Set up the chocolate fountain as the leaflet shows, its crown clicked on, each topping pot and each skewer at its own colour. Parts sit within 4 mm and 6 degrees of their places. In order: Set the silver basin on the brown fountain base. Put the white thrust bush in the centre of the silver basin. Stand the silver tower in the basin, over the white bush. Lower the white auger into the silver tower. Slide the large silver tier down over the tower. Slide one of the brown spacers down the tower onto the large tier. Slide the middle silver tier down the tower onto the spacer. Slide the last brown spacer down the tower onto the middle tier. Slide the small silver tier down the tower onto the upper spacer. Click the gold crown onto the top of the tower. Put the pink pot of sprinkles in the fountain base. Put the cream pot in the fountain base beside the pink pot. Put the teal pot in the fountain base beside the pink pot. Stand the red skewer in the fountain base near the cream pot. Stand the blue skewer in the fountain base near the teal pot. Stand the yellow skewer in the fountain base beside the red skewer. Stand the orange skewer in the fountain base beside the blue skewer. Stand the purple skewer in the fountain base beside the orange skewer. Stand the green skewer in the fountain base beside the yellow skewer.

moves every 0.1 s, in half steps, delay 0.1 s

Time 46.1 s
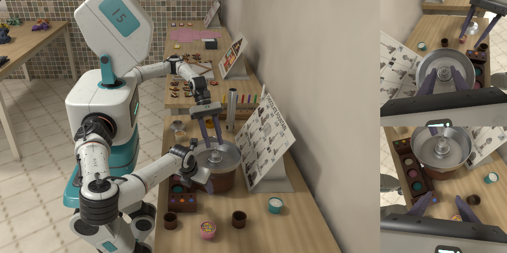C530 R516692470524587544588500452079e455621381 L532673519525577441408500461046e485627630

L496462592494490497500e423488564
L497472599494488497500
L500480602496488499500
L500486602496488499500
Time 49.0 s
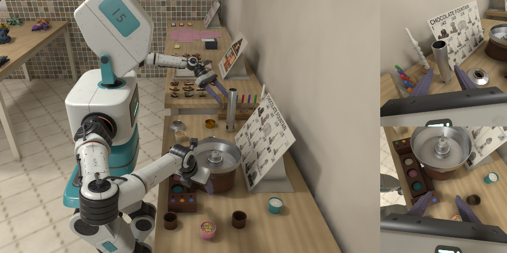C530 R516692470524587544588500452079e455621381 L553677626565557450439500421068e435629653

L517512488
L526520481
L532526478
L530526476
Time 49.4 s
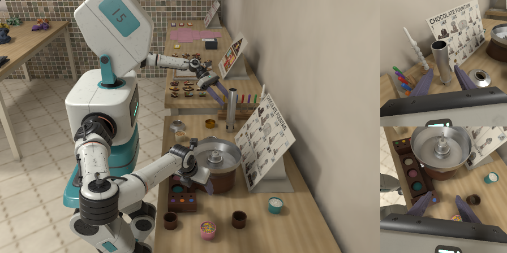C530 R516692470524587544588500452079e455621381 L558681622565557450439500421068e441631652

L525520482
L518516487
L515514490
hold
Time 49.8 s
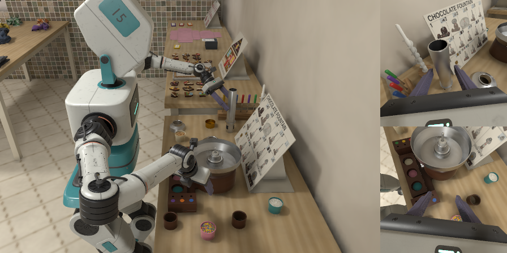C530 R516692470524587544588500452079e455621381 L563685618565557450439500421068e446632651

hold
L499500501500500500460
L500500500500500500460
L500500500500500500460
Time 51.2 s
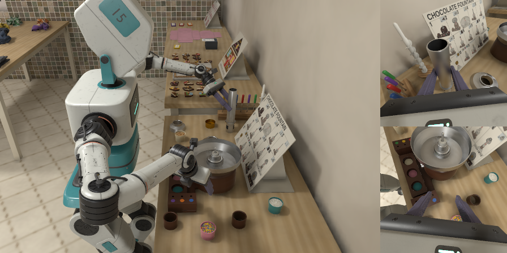C530 R516692470524587544588500452079e455621381 L564686618565557450439500421043e446632651

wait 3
L499480499
L497462492500502500500
L489446468500508500500
L483434440500512500500
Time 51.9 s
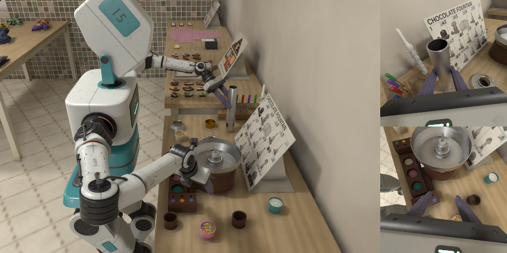C530 R516692470524587544588500452079e455621381 L562679615563558448436500423043e445631651

L478430424500512500500
L475432416499514499500
L475438410499514499500
L476442409499514499500e511486497
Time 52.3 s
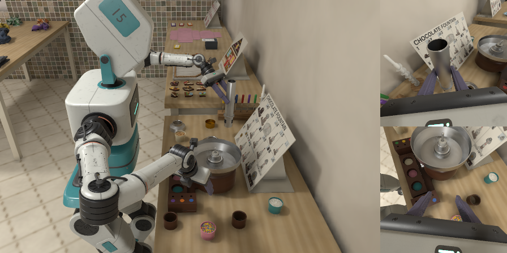C530 R516692470524587544588500452079e455621381 L557664597558558442429500429043e445629651

Re500494503 L476446406499516499500e517484497
L476450406500516500500
L476452406500514500500
L476456400499514499500
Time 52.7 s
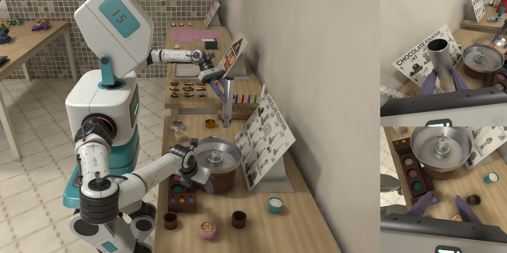C530 R516692470524587544588500452079e455620381 L551653575551558436422500438043e450625650

L476462400499514499500
L476464400500514500500
L477466399499514501500
L476468397499514499500
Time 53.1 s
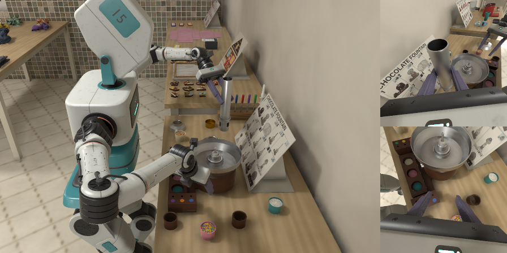C530 R516692470524587544588500452079e455620381 L546645553544558431416500446043e460622646

L473470397499514499500
L472472399499512499500e551470469
Re499506499 L472476399500512500500e553466465
L470478400500514500500e554474460
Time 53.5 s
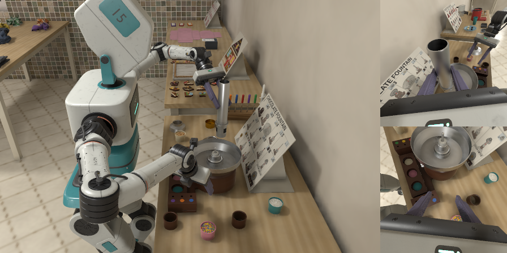C530 R516692470524587544588500452079e455621381 L540639530537558427411500455043e472616639

L472486410499512499500e547482462
L475492427499510499500e537484466
L485498455e522490480
L494498480499502501500e510494490
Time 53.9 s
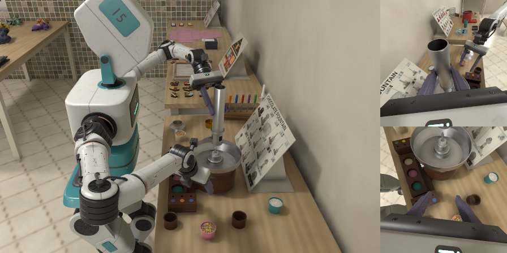C530 R516692470524587544588500452079e455621381 L534638514532558425408500461043e481612631

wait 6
L500500500
hold
hold
hold
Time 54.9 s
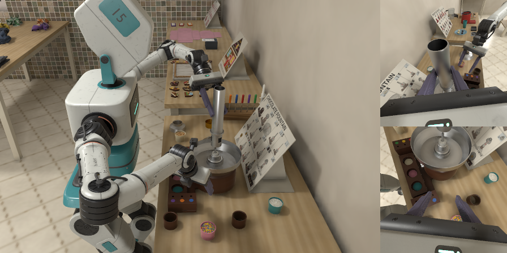C530 R516692470524587544588500452079e455621381 L534638513531558424408499462043e481612631

L499512501
L499526501
L496538502
L496544502
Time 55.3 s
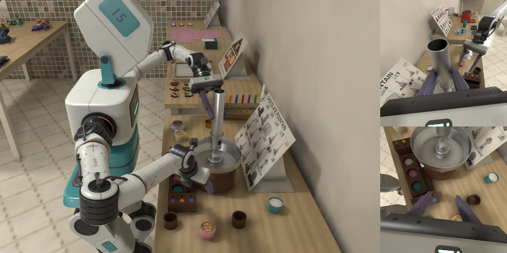C530 R516692470524587544588500452079e455621381 L534643513531558424408500462043e481614632

L499534501
L500524503
L499520501
L497520500
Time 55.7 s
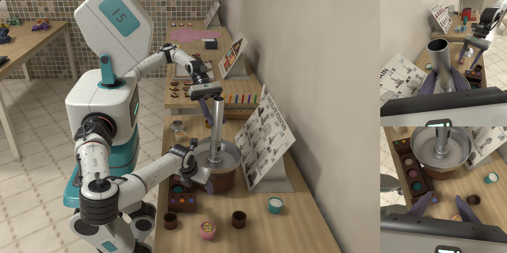C530 R516692470524587544588500452079e455621381 L534650514531558424408500462043e481617632

L500520500
L500520500
L500516500
L500510500
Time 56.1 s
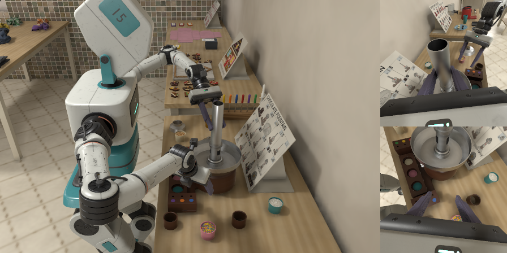C530 R516692470524587544588500452079e455621381 L534654514531558424408500462043e481619633

hold
hold
L500502500500500500518
hold
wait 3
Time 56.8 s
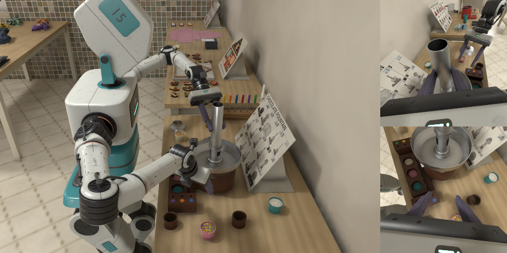C530 R516692470524587544588500452079e455621381 L534655514531557424408500462051e481619633

hold
L496494507
L491484519
L484470537
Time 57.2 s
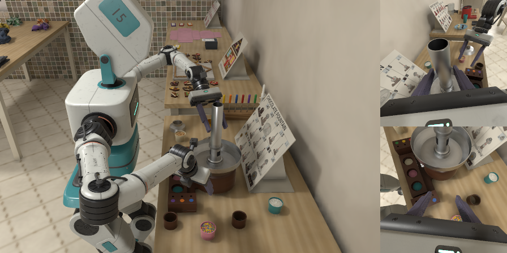C530 R516692470524587544588500452079e455621381 L533654515531557424408500462061e479619634

L479458557500498500500e447492538
L489454572500492500474e439490539
L511458587499486499500
L531464595497482500500
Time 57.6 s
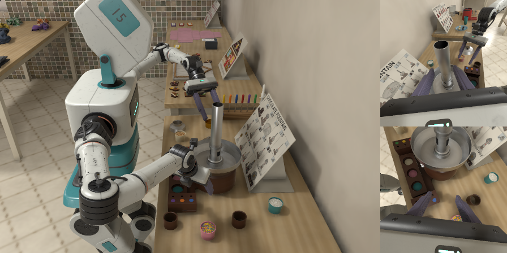C530 R516692470524587544588500452079e455621381 L531645529535557426409500458061e466618643

L544472599497478500500
L552480599500478500500
L554482597500478500500
L557488597499478499500
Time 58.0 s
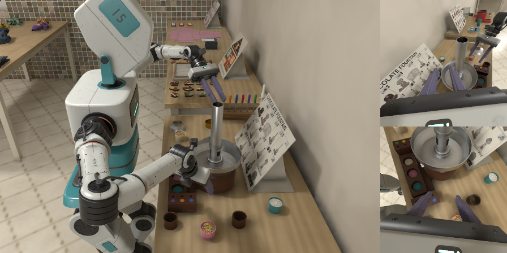C530 R516692470524587544588500452079e455621381 L541639551546556431417499444035e456621648

L558492599500478497500
L559496597500476497500e480500506
L561500596499476499500
L561504596499478499500
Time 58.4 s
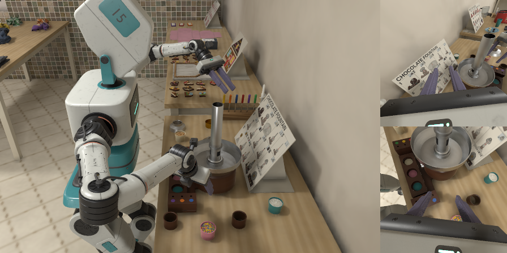C530 R516692470524587544588500452079e455621381 L554637572558554440428500430035e452622649

L561508596500478497500
L561508596500476497500
L561508596500476497500
L562510594500476497500
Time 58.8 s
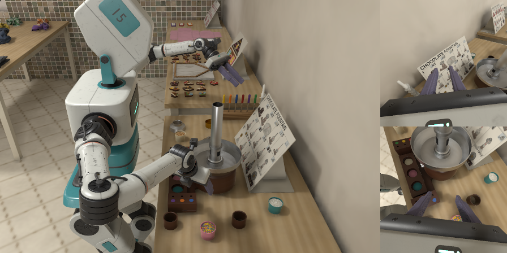C530 R516692470524587544588500452079e455621381 L568639594568553450441500419035e453623649

L564510596500476497500
L564514593499476499500e525494491
L564514593500476497500
L563516587500476497500
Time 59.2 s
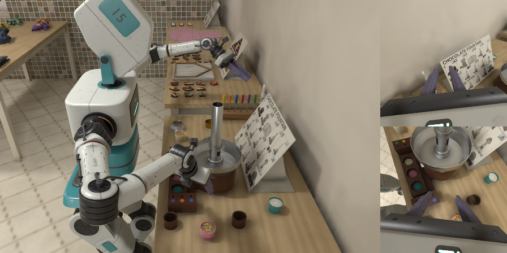C530 R516692470524587544588500452079e455621381 L582642615577552462456499410035e458623647

L562524577500478497500
L551530551500484497500
L536532517
L521524498501496499500
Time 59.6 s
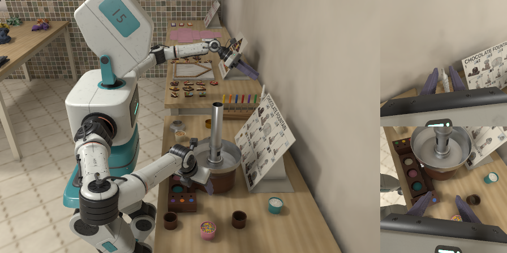C530 R516692470524587544588500452079e455621381 L595647629582550472468499405035e465624644

hold
hold
hold
L500500500
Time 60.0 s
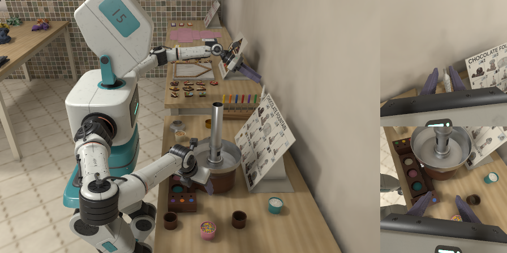C530 R516692470524587544588500452079e455621381 L596650628582550474469500405035e466624644

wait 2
L506506497
L510514495
L518526492
L524532492
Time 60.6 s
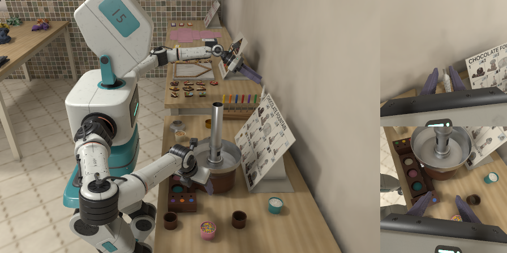C530 R516692470524587544588500452079e455621381 L598652628582550474469500405035e468625642

L524528492
L518524495
L513520495
L511518497
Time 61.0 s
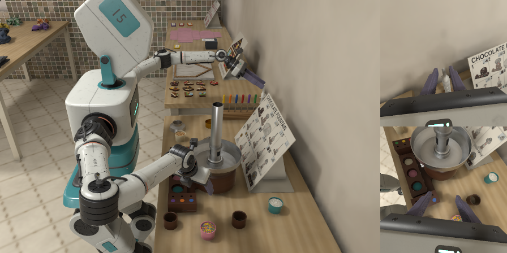C530 R516692470524587544588500452079e455621381 L603658626582550473469500405035e472628640

hold
hold
L499500501
L500502500500500500465
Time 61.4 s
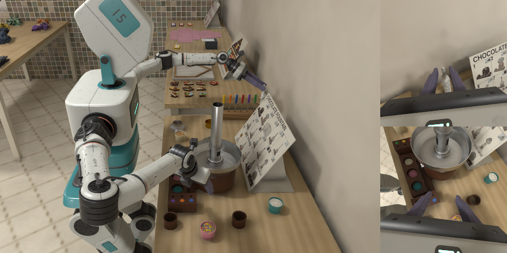C530 R516692470524587544588500452079e455621381 L604660626582550474469500405035e473628639

L500502500
L500500500
hold
hold
